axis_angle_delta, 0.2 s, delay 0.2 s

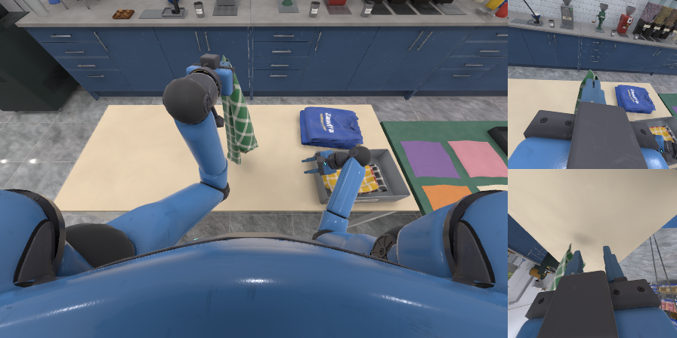R 468 -242 186, 26 57 -78, -88 -20 -44, 40. L 545 77 589, 94 -16 -31, -17 -99 0, 2. Base. Head 0 62. Camera 94 -3 863, 47 0 -88, 0 -100 0

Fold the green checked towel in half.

right position: 0.0 0.2 0.0; rotation: -0.97 0.25 -0.02 0.1
left position: 0.1 0.2 0.0; rotation: -0.96 0.04 -0.28 0.1; gripper: 0.0
base: 0.0 0.0 0.0
